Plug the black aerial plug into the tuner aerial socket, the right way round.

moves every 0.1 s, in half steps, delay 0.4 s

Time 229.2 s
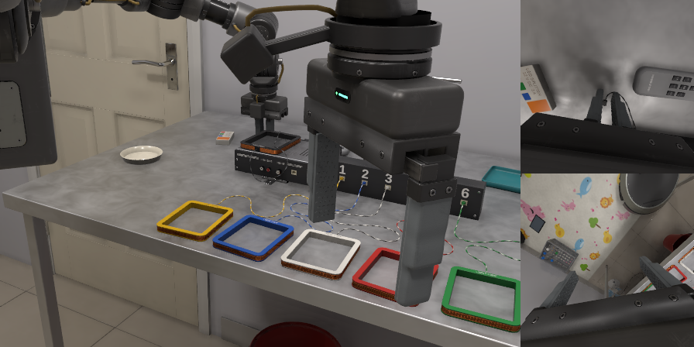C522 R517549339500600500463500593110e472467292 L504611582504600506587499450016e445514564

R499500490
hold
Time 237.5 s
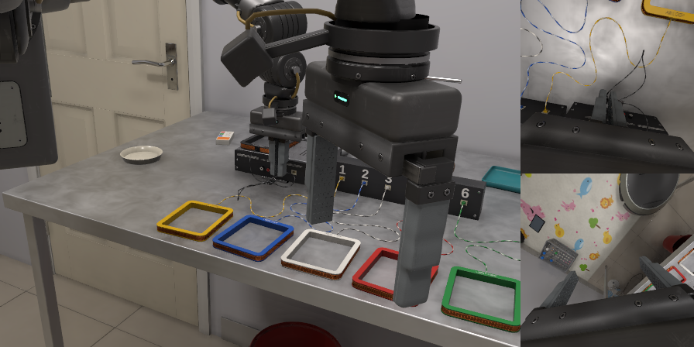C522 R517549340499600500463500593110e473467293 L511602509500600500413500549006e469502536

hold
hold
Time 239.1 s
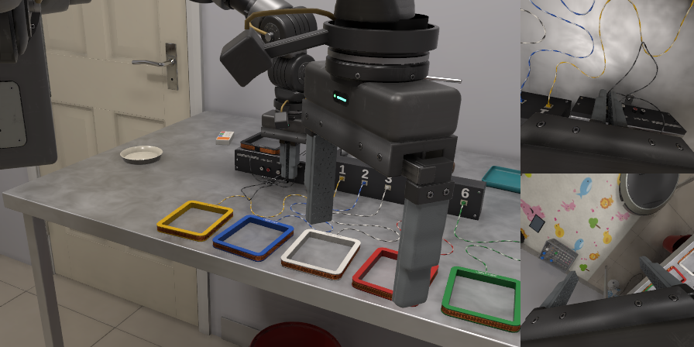C522 R517549340499600500463500593110e473467293 L516604512500600500413500549006e469503536

L502502506502498500500
R499500490 L504502508504498498500
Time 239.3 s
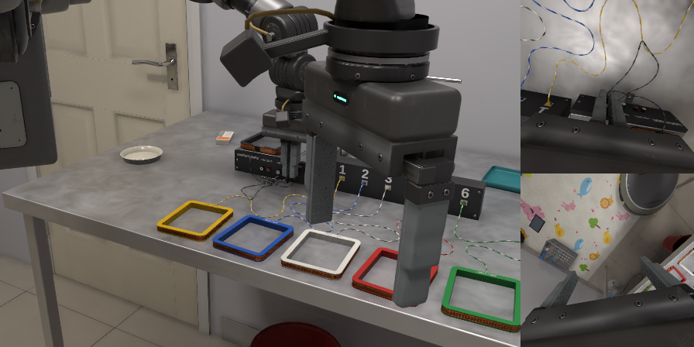C522 R517549340499600500463500593110e473467293 L516604513500600500413500549006e469503536

L505502510506500496500
L507502514508500496500
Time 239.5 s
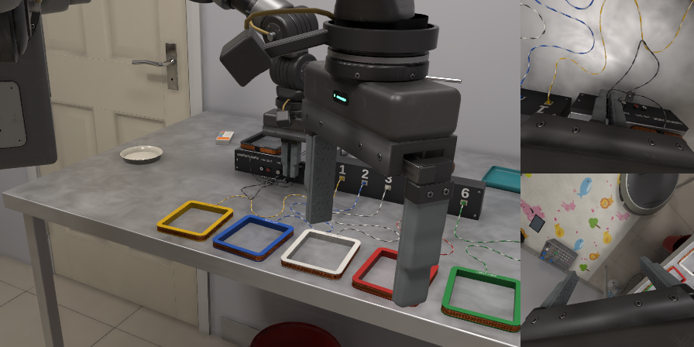C522 R517549340499600500463500593110e473467293 L516604514500600500413500549006e469503536

L509502517
L511502519
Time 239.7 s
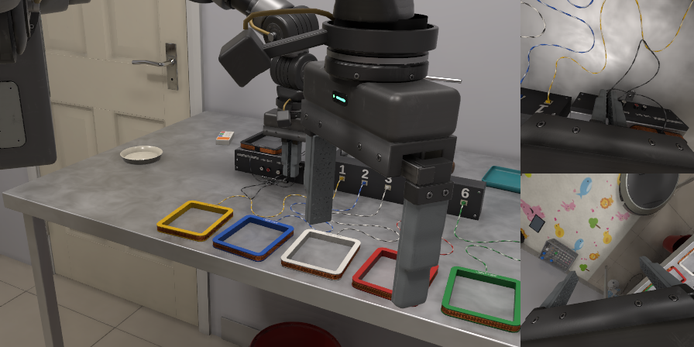C522 R517549339499600500463500593110e473467293 L516604514500600500412500548006e469503536

L511500519
hold
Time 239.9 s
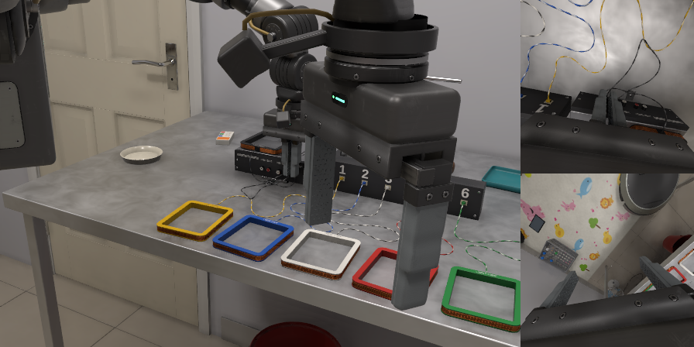C522 R517549339499600500463500593110e473467293 L517604514501600501413500549006e469503536

L511502519
hold
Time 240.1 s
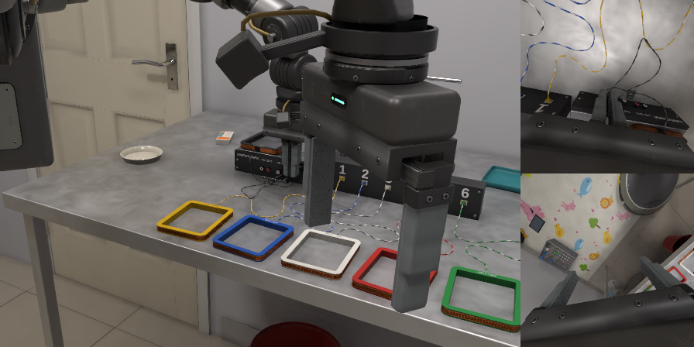C522 R516549338499600500463499593110e473466293 L517604514500600502413499549006e469504536

hold
hold
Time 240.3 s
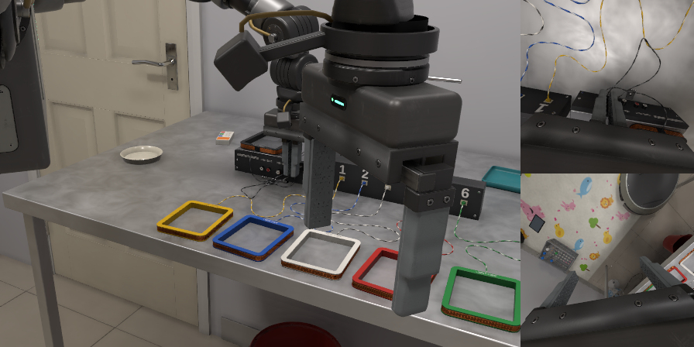C522 R516549337500600500463499593110e474465295 L517604514500600502413499549006e469504536

L509504517
L505504512
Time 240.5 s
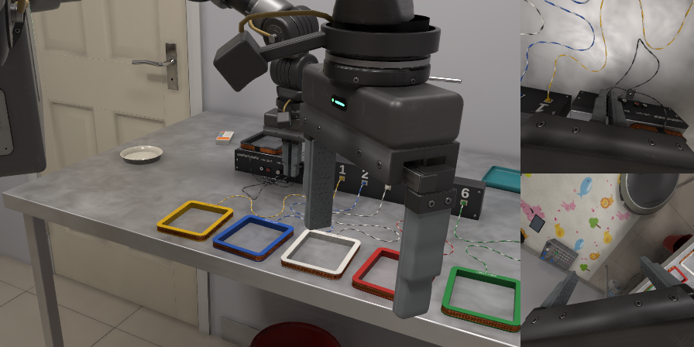C522 R516549337500600500463499593110e475463296 L517604514500600502413499549006e469505537

hold
L507506514
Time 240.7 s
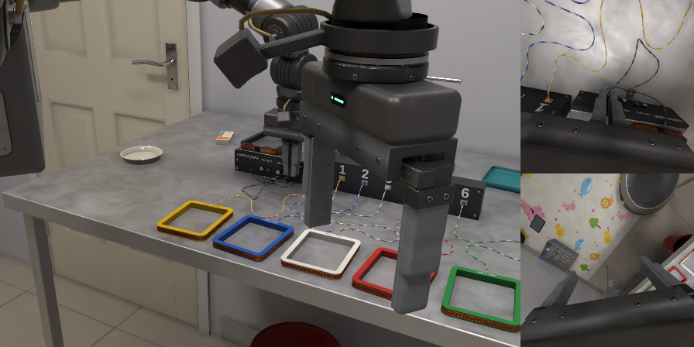C522 R516549338500600500463500593110e475463297 L517604515501600502413500549006e469505537

hold
hold
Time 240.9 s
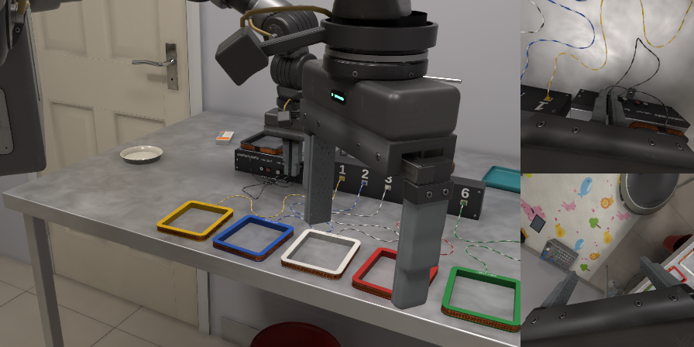C522 R517549338500600500463500593110e475463297 L517604515501600502413500549006e469504537

R502502504
hold
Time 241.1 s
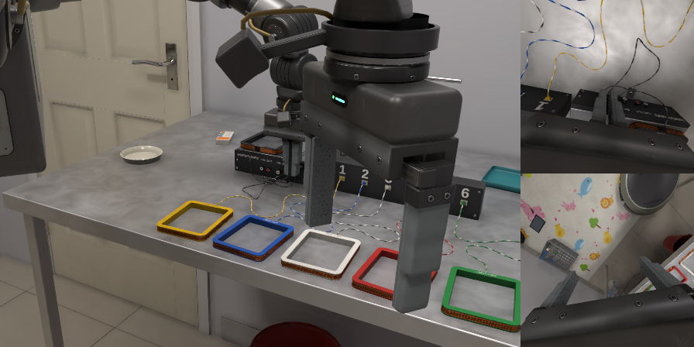C522 R517549338500600500463500593110e475463296 L517604515501600502413500549006e468505537

hold
L504504508
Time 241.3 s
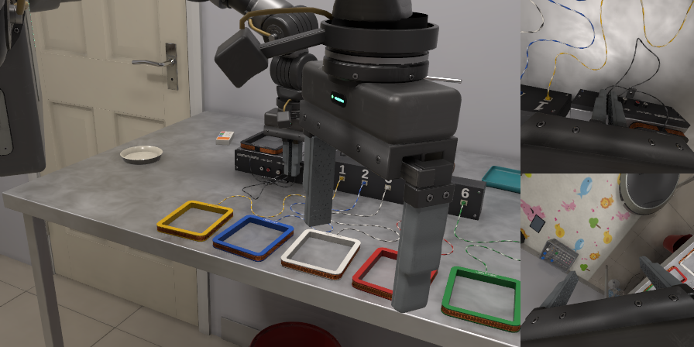C522 R516549338500600500463500593110e475463296 L517604515501600502413500549006e469505537

R502502504 L502504504
L500502504
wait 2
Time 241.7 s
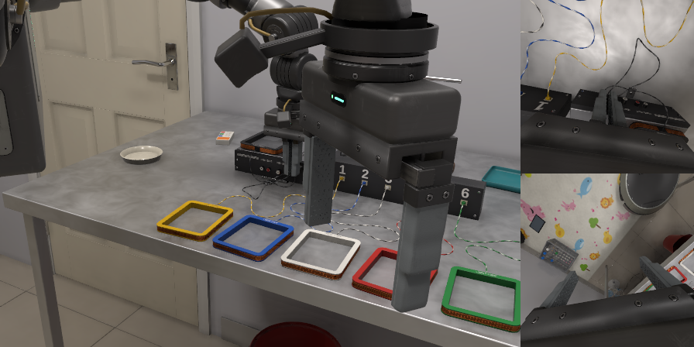C522 R516549338500600500463500593110e475463296 L517604515501600502413500549006e468505537

hold
hold
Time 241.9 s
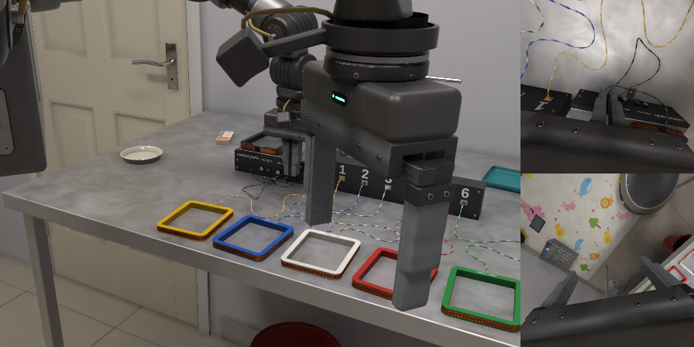C522 R517549339499600500463500593110e476463297 L517604515501600503413500549006e468504537

L500502500
L498502496
